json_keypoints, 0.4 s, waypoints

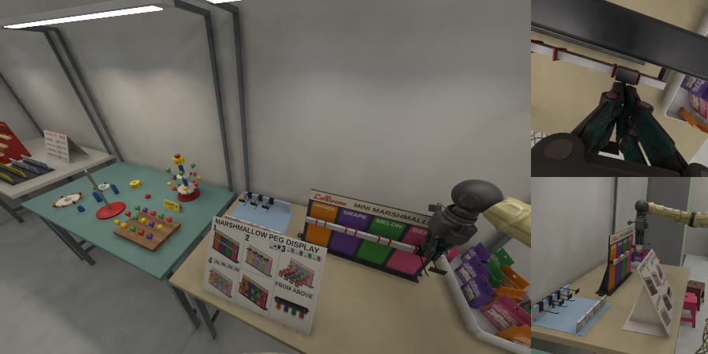R 491 -545 236, -1 1 -100, -38 -92 0, 3. Base. Camera 139 -1 760, 84 0 -55, 0 -100 0
{"arm": {"points": [493.0, -545.5, 356.0, 496.0, -534.1, 236.0, 487.0, -555.8, 236.0]}, "base": [0.0, 0.0, 0.000]}

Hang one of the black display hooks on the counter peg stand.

{"arm": {"points": [492.6, -545.8, 346.0, 495.5, -535.8, 226.0, 487.7, -554.3, 226.0]}, "base": [0.1, 0.0, 0.000]}
